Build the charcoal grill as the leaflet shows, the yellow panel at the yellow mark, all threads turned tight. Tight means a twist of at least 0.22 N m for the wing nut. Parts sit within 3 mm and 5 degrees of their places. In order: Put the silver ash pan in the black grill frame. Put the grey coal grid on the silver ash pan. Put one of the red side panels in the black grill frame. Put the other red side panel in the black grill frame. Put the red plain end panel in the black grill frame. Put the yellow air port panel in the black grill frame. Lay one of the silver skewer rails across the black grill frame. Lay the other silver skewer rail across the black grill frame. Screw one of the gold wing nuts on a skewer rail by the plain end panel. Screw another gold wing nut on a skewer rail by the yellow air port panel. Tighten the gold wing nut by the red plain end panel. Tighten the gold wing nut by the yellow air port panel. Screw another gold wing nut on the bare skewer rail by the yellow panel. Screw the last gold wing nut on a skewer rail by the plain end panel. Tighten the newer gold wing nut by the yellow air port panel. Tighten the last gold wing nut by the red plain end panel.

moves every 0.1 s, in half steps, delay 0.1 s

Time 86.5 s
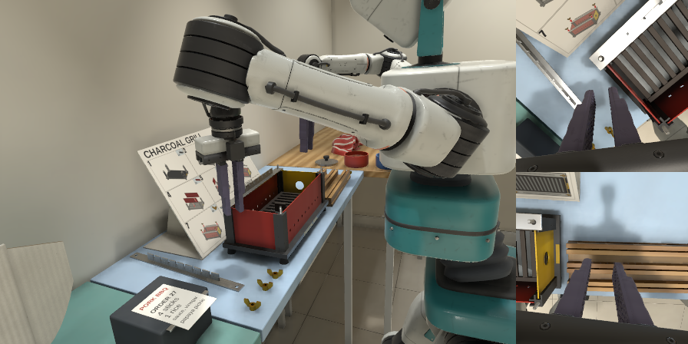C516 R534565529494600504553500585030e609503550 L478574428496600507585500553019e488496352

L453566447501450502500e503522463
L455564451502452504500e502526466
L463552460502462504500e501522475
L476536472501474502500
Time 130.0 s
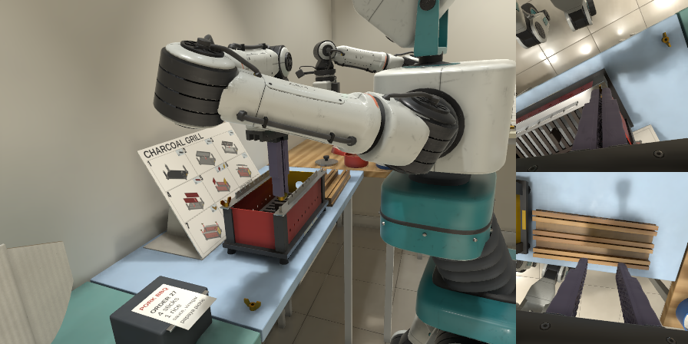C516 R553556545500600500545500589040e626509549 L507562428500600500428500431002e480501355

L549498590502522499500e501476606
L547500591502522499500e510478606
L547500591502524499500e516488603
L547502591502524499500e521494601
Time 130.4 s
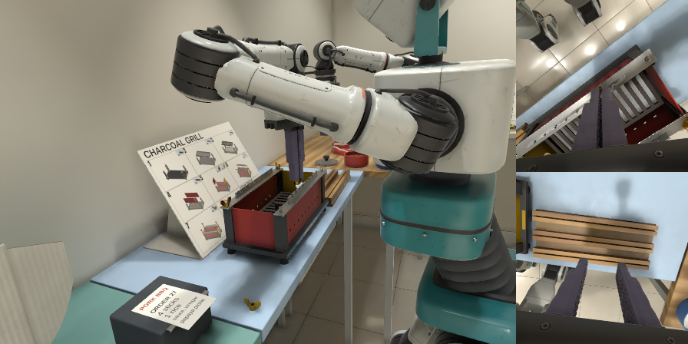C516 R553556545500600500545500589040e626509549 L518562448500600499416500445002e480495380

L546504589503522501500e528498597
L546504589503520501500e533500593
L546506589502518499500e537506589
L547506591502518499500e545506587
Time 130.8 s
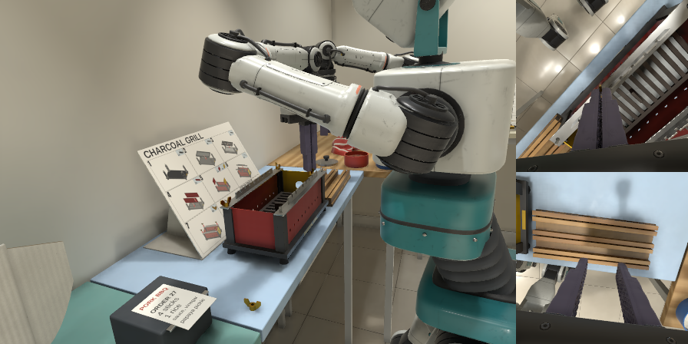C516 R553556545500600500545500589040e626509549 L529563468500600499408500460002e487495403

L546506589503518501500e550510583
L545506585503518501500e553512575
L534506568502516499500e544510556
L523504549502512499500
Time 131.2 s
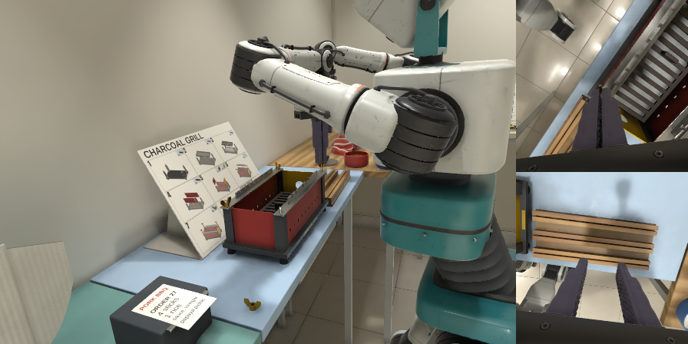C516 R554556545500600500545500589040e626509549 L539564487500600499404500473002e498497422

L510502526
hold
hold
hold
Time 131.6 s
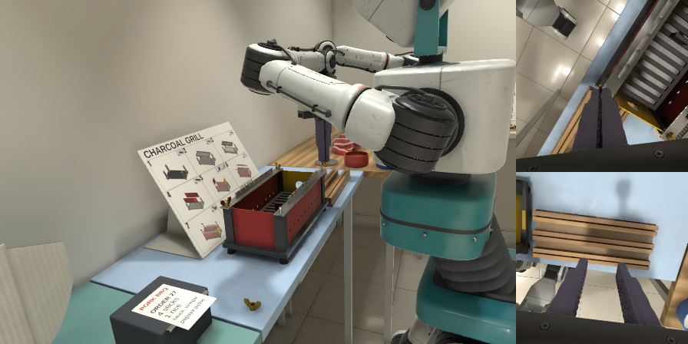C516 R553556545500600500545500590040e626509549 L541565492500600500403500477002e503498427

hold
L496504515
L491508528
L493508523
